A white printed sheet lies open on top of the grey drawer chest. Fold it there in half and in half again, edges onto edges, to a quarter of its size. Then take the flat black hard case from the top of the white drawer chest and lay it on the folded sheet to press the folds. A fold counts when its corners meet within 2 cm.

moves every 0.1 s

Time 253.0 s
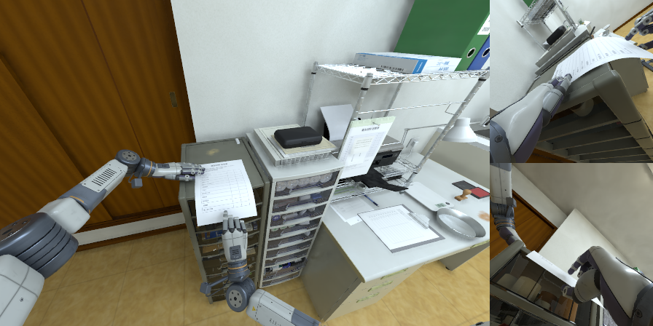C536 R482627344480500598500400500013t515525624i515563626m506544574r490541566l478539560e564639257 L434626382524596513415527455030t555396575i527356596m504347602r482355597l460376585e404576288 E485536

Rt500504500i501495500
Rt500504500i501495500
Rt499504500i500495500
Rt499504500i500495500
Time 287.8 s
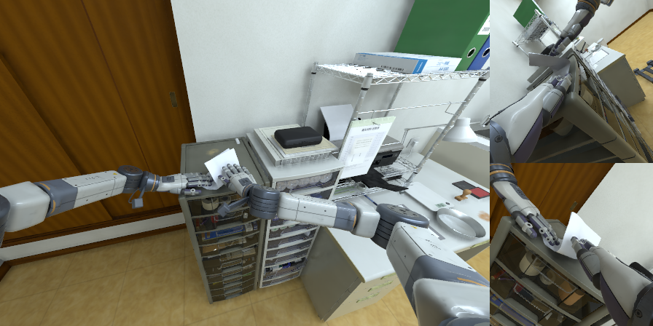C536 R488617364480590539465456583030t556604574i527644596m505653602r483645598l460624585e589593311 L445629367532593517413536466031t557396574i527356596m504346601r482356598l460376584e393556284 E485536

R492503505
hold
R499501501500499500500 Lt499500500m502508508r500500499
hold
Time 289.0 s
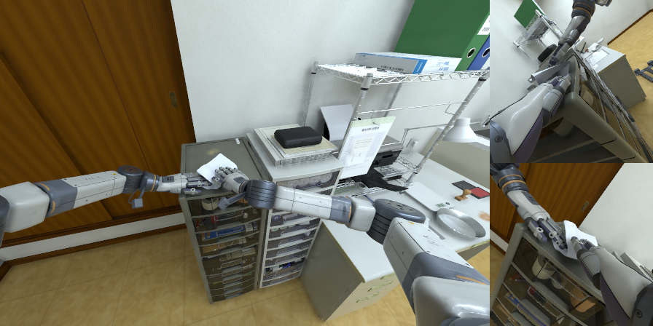C536 R482620364472593526456464582030t556604574i527644596m504653602r483645598l460624585e588591313 L445629367532593517413536466030t556396574i527357597m504347602r482356597l460376584e393556284 E485536

R497509503492492503500 Lr500498497
R500506502 Lm502507507r500499501
Lr500500502
Lr500501503
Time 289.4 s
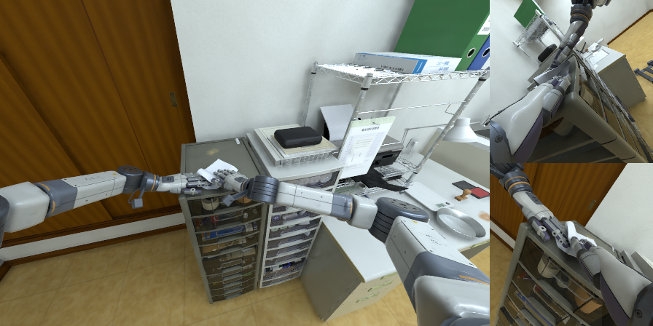C536 R482622364469593519452467582030t556604574i527644596m504654602r483645598l460624585e589590313 L445629367532593517413536466030t556396574i527356597m504347602r482354596l460376584e393556284 E485536

Rm500500499 Lr500501501
Lr500501501
Lm502507508
hold
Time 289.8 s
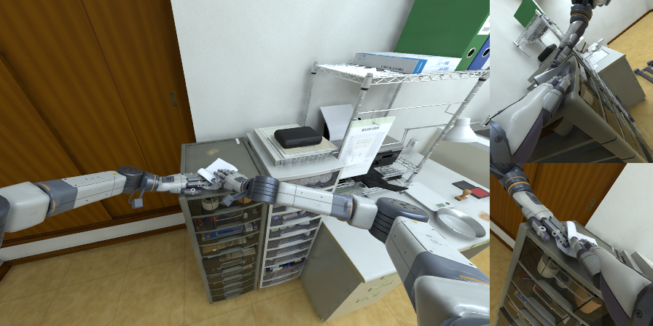C536 R482622364469593519452467582030t556604574i527644596m504654601r483645598l460624585e589590313 L445629367532593517413536466030t556396574i527356596m504346601r482355598l460376584e393556284 E485536

R499502500499499499500m500500501
hold
hold
Rm500499501 Li499502503
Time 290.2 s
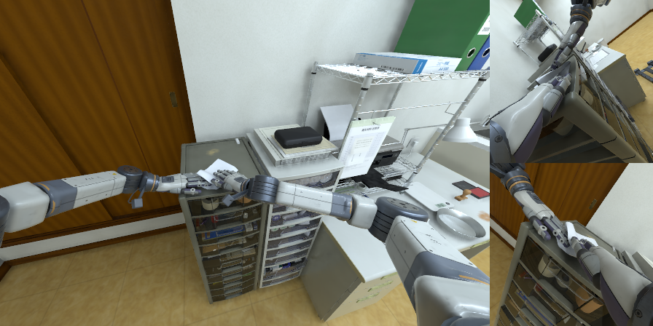C536 R482622364470594519451468581030t556604574i527644596m504654602r483645598l460624585e589590313 L445629367532593517413536466030t556396574i527356596m504346602r482355597l460376584e393556284 E485536

hold
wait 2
Li500502502
R501502501 Li500502501
R502506501499499500500
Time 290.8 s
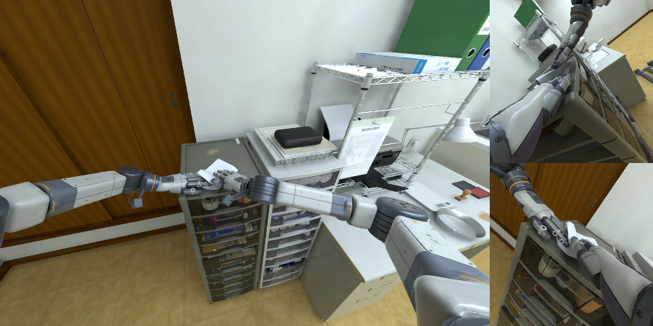C536 R482622364470594519451468581030t556604574i527644596m504654602r483645598l460624585e589590313 L445629367532593517413536466030t556396574i526356597m504346602r482355597l460376584e393556284 E485536

R502509501499498499500 Li500502502m502508508
R501511501
R500510501
R500509501499500500500i500499501
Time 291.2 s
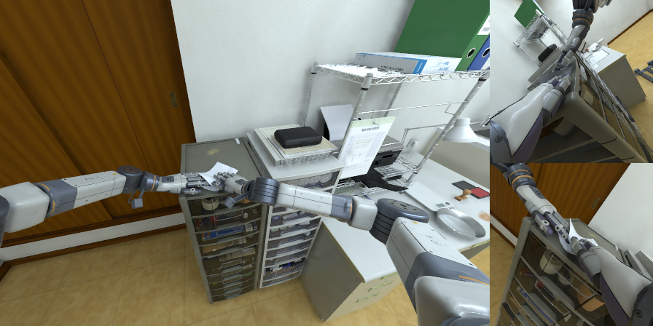C536 R482625364470594518450469581030t556604574i527644596m505654602r483645597l460624585e589591313 L445629367532593517413536466030t556396574i527357597m505347602r482355597l460376584e393556284 E485536

R500507501r499500500
R500507501i499498502
L499503500
Ri499498503 L499500500
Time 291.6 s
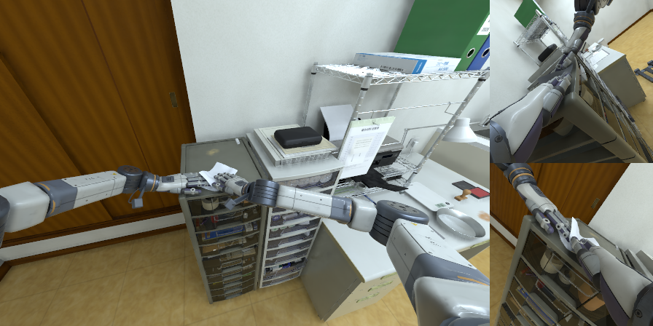C536 R482627364469593518450468580031t556604574i527644595m505654601r483647595l460624585e589592312 L445628368532593517413536466029t556396574i527357597m505347602r482355597l460376584e393556284 E485536

Rm499498502r498498503 L495498499
Ri500497503r498497503 L489496496
Rr498496504l499501499 L478495492i500499499m501505505
Rm499498502 L468493488
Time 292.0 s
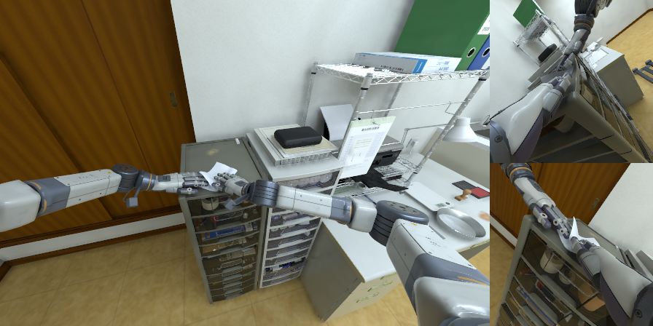C536 R482627364469593518450468580030t556604574i526642598m505654601r483647595l460624584e589592312 L440627366531594516413535466027t556396574i526358598m506351606r482355598l460376584e390554282 E485536

R500505501499500498500m499498502r498496505l499500498 L465487485i500499498m500502501e477494481
R501507501502501497500i500500501r498495505l500500499 L469478484i500499499m499497497
R501508501504501497500i500501500r498495506l500498501 L477472485m499494494
R501509502505501497500m499497503 L484471488
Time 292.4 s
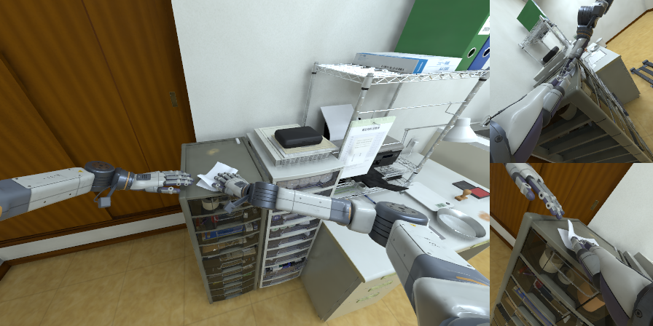C536 R482627365471593522449466579030t556604574i526643598m504654601r482646595l460624583e589593312 L429620360531594516413534466027t556396574i527357597m505351606r482355598l460376584e382549274 E485536

R502510503505500496500r499495506l500499502 L491479492m499497497
R502510503505501496500i500501499r499495506l501499502 L496489497
R501509502504501497500i500501498m500497504l500500501 L499498500
Rr499494506
